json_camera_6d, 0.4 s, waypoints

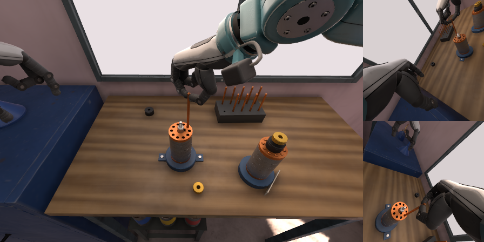R 15 -47 334, -5 64 77, -73 -55 41, 0, tips 18 36 106, 19 53 108, 6 45 63. L -283 -38 299, 0 69 72, -52 62 -59, 48, tips 15 -3 124, 15 -90 125, 6 -44 74. Base. Head 1 46. Camera 1267, 0 -69 -72
{"right": {"position": [0.015, -0.047, 0.334], "rotation": [-0.683, 0.538, -0.494, -0.729, -0.548, 0.410], "gripper": 0.000, "thumb": [0.018, 0.036, 0.106], "index": [0.019, 0.053, 0.108], "middle": [0.006, 0.045, 0.063]}, "left": {"position": [-0.283, -0.038, 0.299], "rotation": [0.857, 0.371, -0.357, -0.515, 0.619, -0.593], "gripper": 0.048, "thumb": [0.015, -0.003, 0.124], "index": [0.015, -0.090, 0.125], "middle": [0.006, -0.044, 0.074]}, "base": [0.000, 0.000, 0.000], "head": [0.017, 0.804]}

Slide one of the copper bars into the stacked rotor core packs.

{"right": {"position": [0.016, -0.024, 0.357], "rotation": [-0.683, 0.536, -0.496, -0.728, -0.551, 0.408], "gripper": 0.000, "thumb": [0.019, 0.042, 0.104], "index": [0.020, 0.047, 0.105], "middle": [0.006, 0.045, 0.063]}, "left": {"position": [-0.283, -0.038, 0.299], "rotation": [0.857, 0.371, -0.357, -0.515, 0.619, -0.593], "gripper": 0.049, "thumb": [0.015, -0.003, 0.124], "index": [0.015, -0.090, 0.125], "middle": [0.006, -0.044, 0.073]}, "base": [0.000, 0.000, 0.000], "head": [0.017, 0.804]}
